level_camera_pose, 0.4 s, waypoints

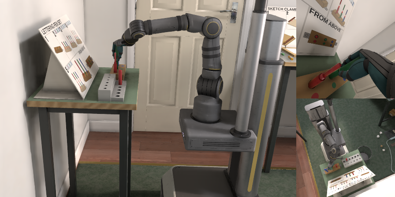R -132 388 1489, -14 97 20, -55 -24 80, 7, tips 12 29 104, 18 50 105, 4 47 105. Base. Camera 472, 1 37 93, 100 -4 0
R467597622486597520445476580007t500500500i500500500m500500500 B500500500

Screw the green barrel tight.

R467596623477597509408476532000t502511497i499492497m500496498
